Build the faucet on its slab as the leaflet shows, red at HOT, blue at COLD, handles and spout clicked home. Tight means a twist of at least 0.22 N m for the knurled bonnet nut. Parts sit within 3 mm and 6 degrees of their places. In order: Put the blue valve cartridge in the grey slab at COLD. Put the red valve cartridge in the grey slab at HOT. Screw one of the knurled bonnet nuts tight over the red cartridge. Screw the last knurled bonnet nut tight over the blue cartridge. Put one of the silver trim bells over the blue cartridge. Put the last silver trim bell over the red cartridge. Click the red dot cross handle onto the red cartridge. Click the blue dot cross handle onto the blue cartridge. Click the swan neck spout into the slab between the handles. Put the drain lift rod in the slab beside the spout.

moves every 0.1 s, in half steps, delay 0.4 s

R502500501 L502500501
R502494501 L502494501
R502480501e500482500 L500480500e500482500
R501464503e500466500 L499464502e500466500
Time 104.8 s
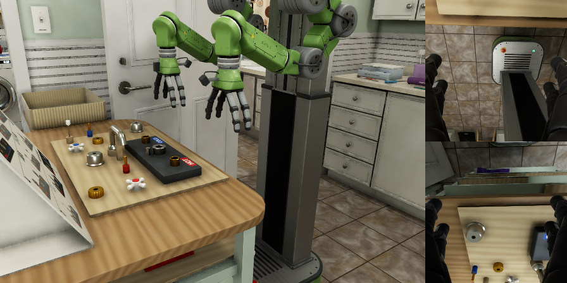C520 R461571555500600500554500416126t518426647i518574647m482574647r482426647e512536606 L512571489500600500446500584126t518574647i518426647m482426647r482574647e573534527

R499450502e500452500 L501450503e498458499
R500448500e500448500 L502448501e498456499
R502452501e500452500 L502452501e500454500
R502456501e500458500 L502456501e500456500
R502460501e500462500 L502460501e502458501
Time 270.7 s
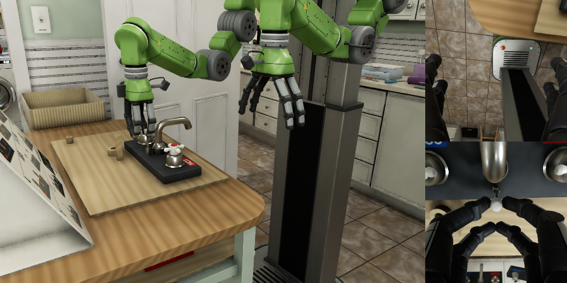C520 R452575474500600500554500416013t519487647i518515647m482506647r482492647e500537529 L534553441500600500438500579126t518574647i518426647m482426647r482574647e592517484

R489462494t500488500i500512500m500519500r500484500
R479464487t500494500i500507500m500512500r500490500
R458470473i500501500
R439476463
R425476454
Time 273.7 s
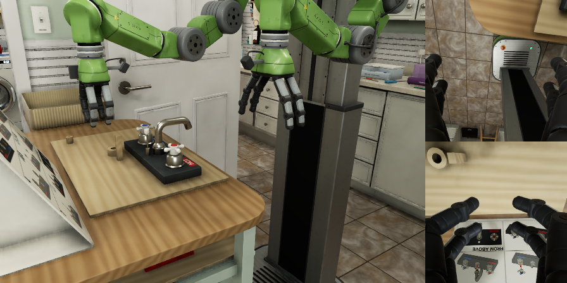C520 R429562459500600500554500416040t519472646i518528646m482528647r482472646e481520513 L534553441500600500438500579126t518574647i518426647m482426647r482574647e592517484

done
